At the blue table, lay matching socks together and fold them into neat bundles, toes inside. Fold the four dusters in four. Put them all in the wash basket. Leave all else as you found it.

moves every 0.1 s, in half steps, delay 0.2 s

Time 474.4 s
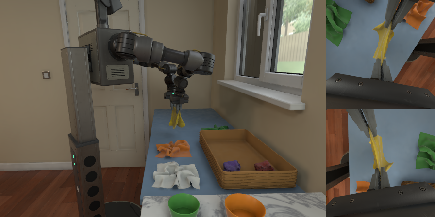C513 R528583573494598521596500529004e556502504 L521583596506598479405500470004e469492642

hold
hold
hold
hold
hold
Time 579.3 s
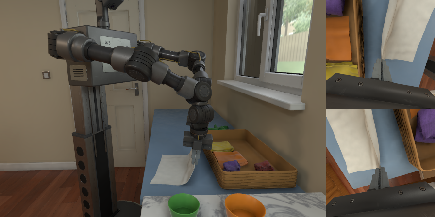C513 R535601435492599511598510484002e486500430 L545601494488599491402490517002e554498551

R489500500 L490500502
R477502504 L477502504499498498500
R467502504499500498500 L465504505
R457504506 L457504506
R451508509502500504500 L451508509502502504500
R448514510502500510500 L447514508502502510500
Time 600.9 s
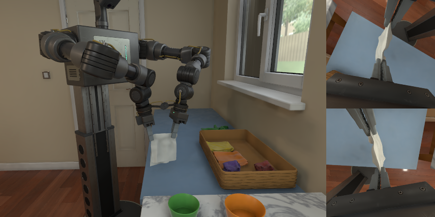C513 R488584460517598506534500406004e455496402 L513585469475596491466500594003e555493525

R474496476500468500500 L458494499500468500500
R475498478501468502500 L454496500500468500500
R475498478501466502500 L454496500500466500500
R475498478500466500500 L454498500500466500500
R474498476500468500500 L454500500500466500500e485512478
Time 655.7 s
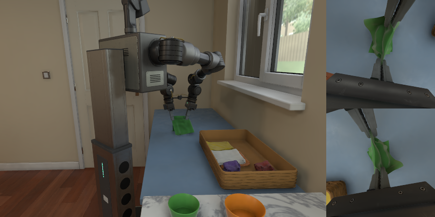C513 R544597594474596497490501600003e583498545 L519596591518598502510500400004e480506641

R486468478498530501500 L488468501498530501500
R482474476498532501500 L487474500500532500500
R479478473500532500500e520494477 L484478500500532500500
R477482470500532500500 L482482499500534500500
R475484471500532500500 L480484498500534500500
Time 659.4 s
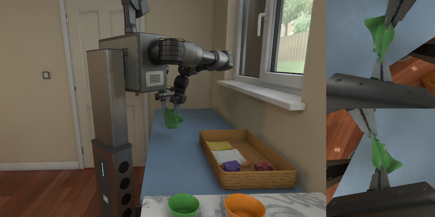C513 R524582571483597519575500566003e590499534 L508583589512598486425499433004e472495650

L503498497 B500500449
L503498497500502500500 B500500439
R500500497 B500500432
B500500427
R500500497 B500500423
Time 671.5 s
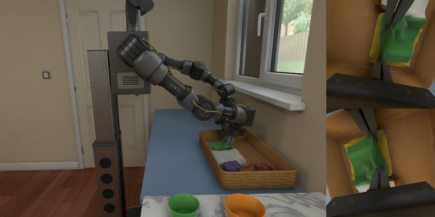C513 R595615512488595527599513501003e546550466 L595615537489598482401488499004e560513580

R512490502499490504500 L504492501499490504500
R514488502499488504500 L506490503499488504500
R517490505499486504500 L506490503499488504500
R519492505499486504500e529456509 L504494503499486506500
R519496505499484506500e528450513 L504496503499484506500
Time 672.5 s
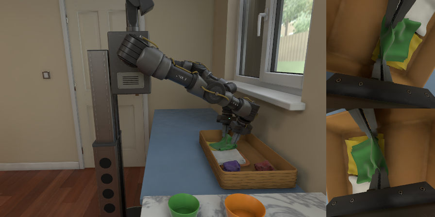C513 R603613514475594522595520524003e558530471 L597613538485596478405480476004e560514579

R506506501500496498500e493512509 L502508500500494498500
R504504501500496498500e493514507
hold
hold
R500500500
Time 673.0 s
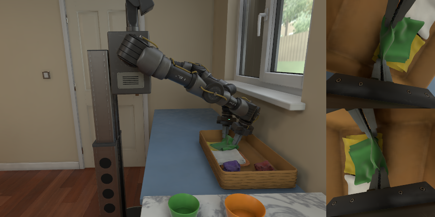C513 R604615514474594520594520528003e557531473 L597615538487596477406481473004e559516580

hold
Re504492501
Re512478502
Re516470502
R500500500
Re506488503
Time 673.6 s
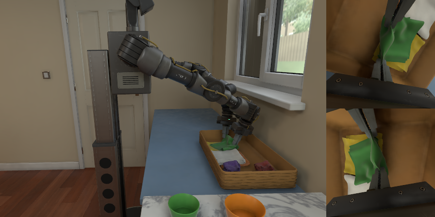C513 R604615514474594520594520528003e559527473 L597615538487596477406481473004e559516580

hold
hold
hold
R498500500500504498500e503500496 L500500500500502498500
R494498499501508496500e504498490 L500500500501508496500
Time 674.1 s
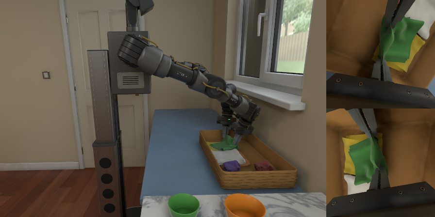C513 R604615514474594520594520528003e560526473 L597615538487596477406481473004e559516580

R490498496501514494500e502506486 L500498500501512494500
R486498496501516494500e493526479 L500496500501516494500
R482498497503516494500e480554473 L500496500501518492500
R482498497503518494500e468570469 L502496498501518492500
R481498495503518494500 L502498500503516492500
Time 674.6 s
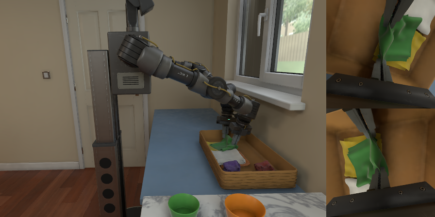C513 R602614514483596524598513515003e558531469 L597614538490597480402486485004e560514581

R483498495501516492500 L500498500501516492500e506486503
R486498496501514494500 L500500500501514492500
R490500496501510496500 L500498500501510494500
hold
R500500500500502498500
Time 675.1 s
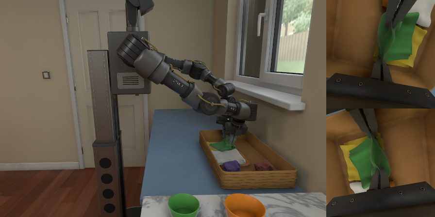C513 R598614513491596526600509503003e550545464 L598614537493598482400492496004e561512581

R500500500
hold
hold
R500500502e511488494 L500500500500502500500
Re520478487
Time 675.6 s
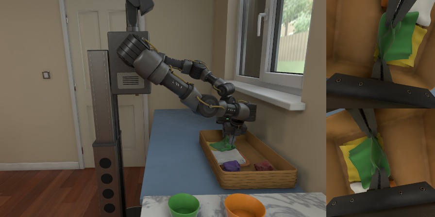C513 R598614512492596527600508503003e549546463 L598614537493598482400492497004e561512582

Re523474485
Re520474487
Re520474489
Re518476489
Re518476491
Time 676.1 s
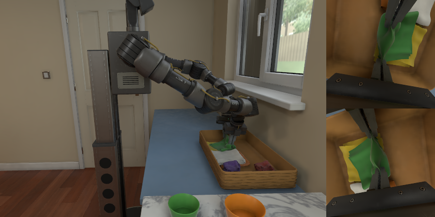C513 R598614513492596526600508503003e554540460 L598614537493598482400492498004e561512581

Re518476491
Re516476490
Re515478492
Re515476492
Re517474493
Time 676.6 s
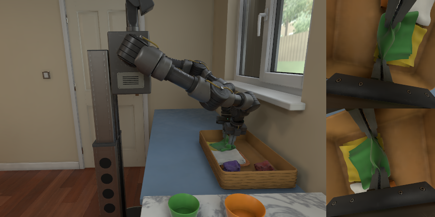C513 R598614513492596527600508503003e559534458 L598614537493598482400492498004e561512581

Re515472492
Re515474494
Re515472494
Re515470494
Re517468497
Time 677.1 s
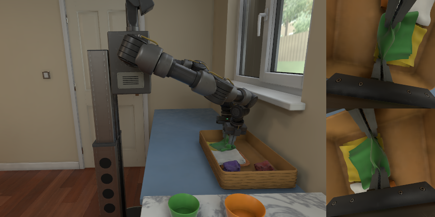C513 R598614513492596527600508503003e562527456 L598614537493598482400492498004e561512581

R498494500e515468492 L498496500
R494482499e513472482 L494482501
R486468498500502500500e511476469 L488466500500502500500
R478452499 L480450499
R470440497500502500500 L472440498500502498500
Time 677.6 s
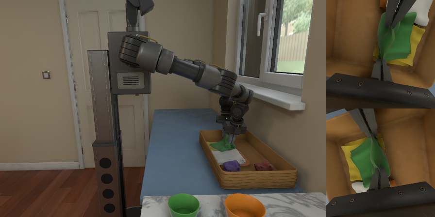C513 R597611512492596527600508502003e566519452 L596611538493598482400492498004e561509584

R464432496500502498500 L464434498500502498500
R458432497 L458434497500502498500
R454432497501500496500 L454432497498500498500
R450436498 L450434496498500498500
R445438499 L446438498e497458534
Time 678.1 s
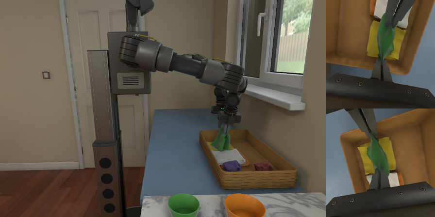C513 R587594512495596527600505501003e567513439 L587594537495598482400495499004e562498596

R443440499e507458481 L441442499e498458526
R440446497e508450485 L437446500
R434452498e508448489 L434452498
R425470500499500506500e505464493 L427470499501502506500
R419484499498500510500e502484498 L419486499500500510500
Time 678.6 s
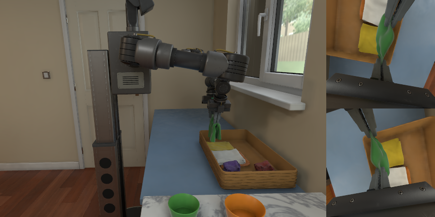C513 R572579511495596527600505501003e569503433 L572579536496598482400496499004e560488604

R415496499500500512500e500502502 L417496499500500512500
R417502501500500512500e498516500 L417502499500500512500
R419512499500500514500e497524506 L417512499500502514500
R421526500499500516500 L421526500499502516500
R433546500499500518500 L433546500501500518500
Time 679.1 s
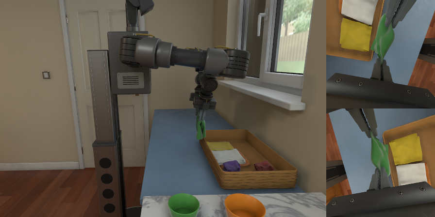C513 R551578511486595527599514500003e569504434 L551578536487597482401486499004e560490606

R451560500501500520500 L452558498501500520500
R478562501501500516500 L478560499499500516500
R494556499500500510500 L494556501498500510500
R502540500499500506500 L502540500499500506500
R500524500 L502526500
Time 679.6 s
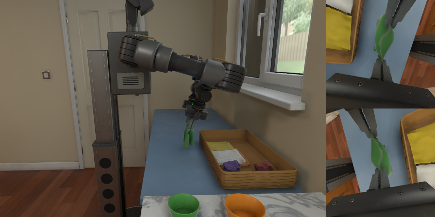C513 R540592511473592527596528501003e566517433 L540592536473594482404472499003e559503605

R500512500
R500504500500500500500
hold
L500500500
hold
hold
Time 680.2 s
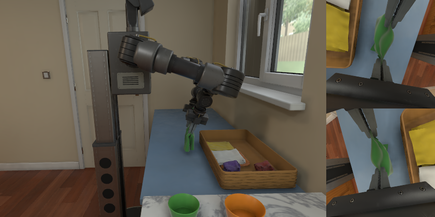C513 R541596511472592527596529501003e565519434 L541595536472594482404471499003e558506605

hold
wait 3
R506500499 L508500501
R516500501 L516500502500500502500
R526500502 L524500502
R530502503 L530502503
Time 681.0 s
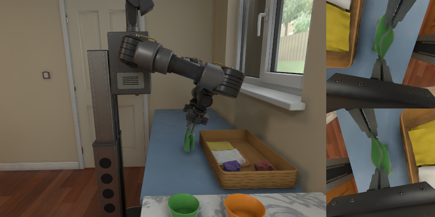C513 R542595511472592527596529501003e565519434 L542595536471594482404471499003e558506605

R536502504 L536502504
R538504504 L538504504e503490494
R538508504 L538508504500500498500e503492492
R534516501500500498500 L534516503e504500486
R532522501 L532522501501500496500
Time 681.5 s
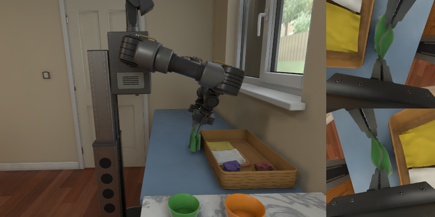C513 R552597512472592527596529501003e566517435 L552597537471594482404471499003e559504603

R530524501501500496500 L531524499
R533522499501500494500 L533520499501500494500
R536514500499500494500 L536514502499500494500
R540508500499502494500 L540508500499500494500
R540504500499502494500 L540504500501500494500
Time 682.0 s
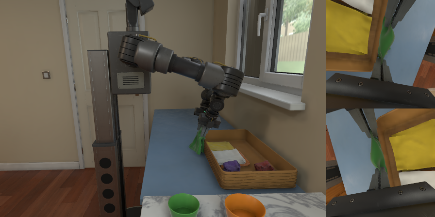C513 R560602512474593527597526501003e566518437 L560602537475595482403474499004e559506600

R542502501501500494500 L544502501501500492500
R543500499501500494500 L542500501501500494500
R541498498 L542498501499500494500
R538498500499500496500 L540498500
R540498500499500496500e507482517 L540498500501500496500
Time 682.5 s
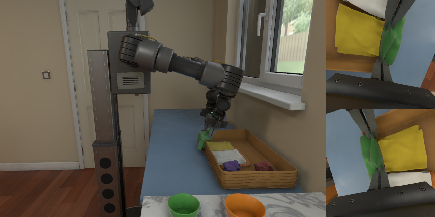C513 R571602512479594527598522501003e566516439 L571602537479596482402479499003e560505597

R540500500499500496500 L540500500501500496500
R540504500501500494500 L540504500501500494500
R540508500501500494500 L538508500501500494500
R536514500499500494500 L536514500501500494500
R532520501 L532522501499500494500
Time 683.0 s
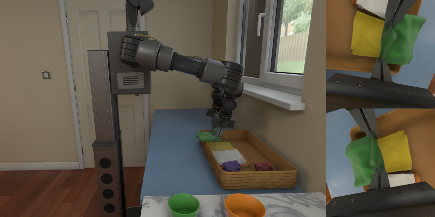C513 R581603512483595527598518501003e568514443 L581603537483597482402482499003e561504592

R530526501501500496500 L530526501499500494500
R530528501501502494500 L528528500
R528530500 L528528500501500496500
R526530500499500496500 L526528500501500496500
R522526499 L524524500501500496500
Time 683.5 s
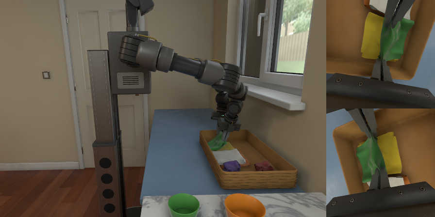C513 R590610513486595527599514501003e567516449 L590610538487597482401486500003e561509587

R520520499501500496500 L520520499501500496500
R514514500 L514516500
R508510501 L510512500
R504506501
hold
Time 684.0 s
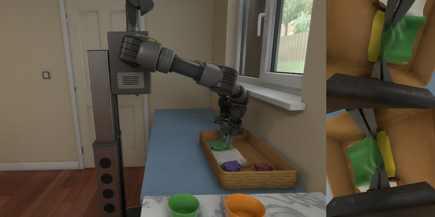C513 R594615513488595527599512501003e566519453 L594615537488598482401488500003e560512581

hold
hold
R506500499499500496540 L506500501499500496540
R514500498499500492540 L514500500499500492540
R522500499500500488540 L522500501500500488540
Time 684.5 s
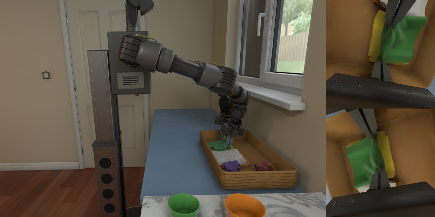C513 R595615513489596527599511501003e566519454 L595615537489598482401489500006e560513581

R526500500501500484540 L528500500501500484535
R528500500501500484530 L528500500501500484500e501492508
R528500500501500484500 L527500498501500484500
R524500500500500486500 L522500499500500486500
R516500501500502490500 L516502501500500490500
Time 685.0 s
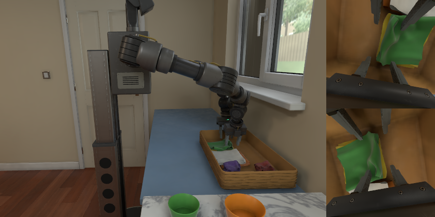C513 R601615513501596527600498501055e566519452 L601615537502598482400502499055e561512583

hold
L502500500
hold
hold
R500486500 L498486500
R498470500500498498500 L498470502500500498500
